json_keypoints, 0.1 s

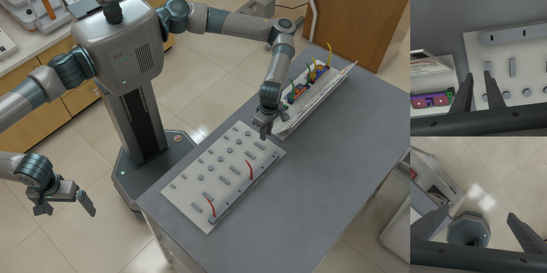R 503 -468 266, 0 0 -100, -64 -77 0, 128. L 566 300 67, 0 0 -100, 17 -98 0, 24. Base. Camera 1179 -359 1316, -50 30 -81, 59 80 -7
{"right": {"points": [502.8, -468.7, 386.1, 550.4, -411.6, 266.3, 455.2, -524.9, 265.9]}, "left": {"points": [566.3, 299.7, 187.3, 569.8, 278.1, 67.3, 562.2, 321.3, 67.3]}, "base": [0.0, 0.0, 0.000]}

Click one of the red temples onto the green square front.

{"right": {"points": [502.8, -469.2, 385.9, 550.3, -411.9, 266.3, 455.1, -525.2, 265.6]}, "left": {"points": [582.8, 223.3, 187.5, 586.5, 201.2, 67.6, 578.9, 244.5, 67.4]}, "base": [-0.1, -0.1, 0.000]}
